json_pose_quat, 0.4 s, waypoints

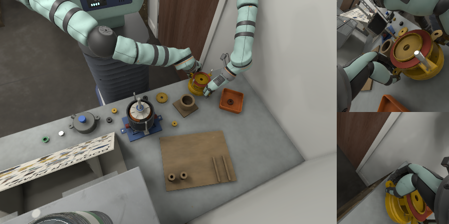R 352 284 44, 0 0 -100, -22 98 0, 12, tips 11 27 104, 19 52 105, 5 52 105. L 476 311 44, 0 0 -100, -22 98 0, 12, tips 12 -27 104, 19 -53 105, 5 -51 104. Base. Camera 803 -100 760, -38 25 -89, 40 91 8
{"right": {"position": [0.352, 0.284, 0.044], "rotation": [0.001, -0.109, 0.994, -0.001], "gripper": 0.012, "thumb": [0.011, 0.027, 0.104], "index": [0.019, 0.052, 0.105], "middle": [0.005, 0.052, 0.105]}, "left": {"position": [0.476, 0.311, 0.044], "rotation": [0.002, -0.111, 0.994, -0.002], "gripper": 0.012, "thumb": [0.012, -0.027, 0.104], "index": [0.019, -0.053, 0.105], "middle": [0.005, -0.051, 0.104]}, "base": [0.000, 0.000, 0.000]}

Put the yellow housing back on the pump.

{"right": {"position": [0.352, 0.283, 0.046], "rotation": [0.000, -0.107, 0.994, -0.001], "gripper": 0.000, "thumb": [0.016, 0.054, 0.092], "index": [0.018, 0.039, 0.100], "middle": [0.004, 0.038, 0.099]}, "left": {"position": [0.476, 0.310, 0.047], "rotation": [0.001, -0.111, 0.994, -0.002], "gripper": 0.000, "thumb": [0.016, -0.052, 0.093], "index": [0.018, -0.039, 0.100], "middle": [0.005, -0.041, 0.099]}}
